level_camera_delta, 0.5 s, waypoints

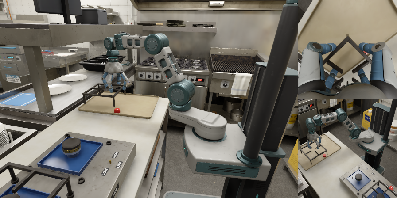R -204 364 1050, 1 100 1, -21 1 -98, 93, tips 0 -55 157, 57 0 158, 0 57 158, -55 0 158. Base. Camera 1400, 1 39 92, 100 -2 0

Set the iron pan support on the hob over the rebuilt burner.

R501479297499501501485t500530492i452500484m500453484r545500484 B500500500
